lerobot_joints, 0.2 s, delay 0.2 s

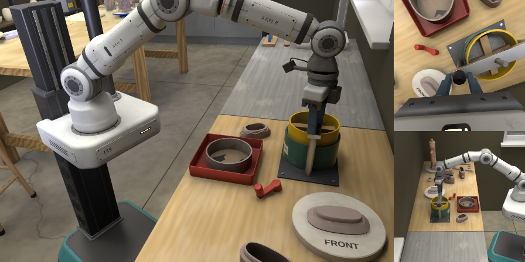R joints -23 49 61 0 70 -162, 695 269 169, 0 0 -100, -8 100 0, 38. Torso joints 481. Base. Camera 960 -452 594, -60 62 -51, 75 66 -6
{"j1.pos": -23.0, "j2.pos": 49.3, "j3.pos": 60.6, "j4.pos": -0.1, "j5.pos": 69.9, "j6.pos": -161.5, "grip.pos": 35, "t1.pos": 480.9, "forward.pos": 0.0, "left.pos": 0.0, "turn_left.pos": 0.0}

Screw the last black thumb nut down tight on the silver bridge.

{"j1.pos": -22.9, "j2.pos": 49.4, "j3.pos": 60.5, "j4.pos": -0.1, "j5.pos": 69.9, "j6.pos": -144.4, "grip.pos": 21, "t1.pos": 480.9, "forward.pos": 0.0, "left.pos": 0.0, "turn_left.pos": 0.0}
